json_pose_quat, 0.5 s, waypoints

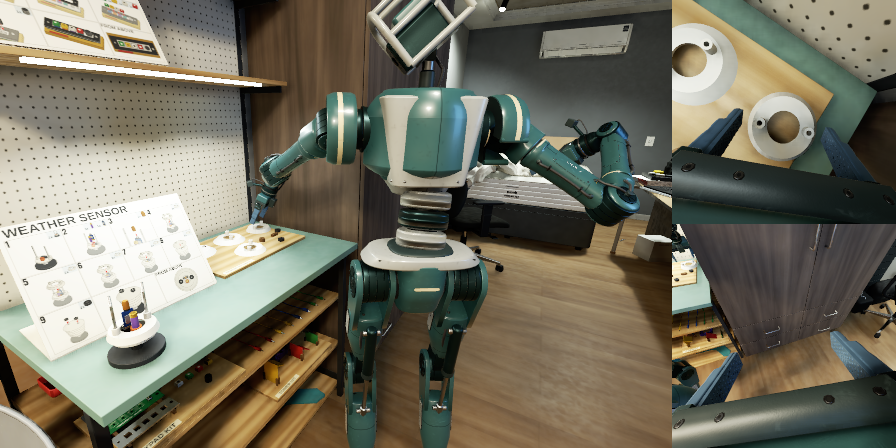R 265 -489 342, 70 48 -53, 66 -72 22, 110. L 568 532 67, 8 41 -91, 97 -22 -1, 98. Base. Camera -868 270 504, 95 -5 -31, -5 -100 1
{"right": {"position": [0.265, -0.489, 0.342], "rotation": [0.084, -0.794, -0.366, -0.478], "gripper": 0.110}, "left": {"position": [0.568, 0.532, 0.067], "rotation": [0.140, -0.764, -0.607, -0.166], "gripper": 0.098}, "base": [0.000, 0.000, 0.000]}

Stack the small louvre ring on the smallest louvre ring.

{"left": {"position": [0.571, 0.531, 0.043], "rotation": [0.139, -0.763, -0.607, -0.172]}}
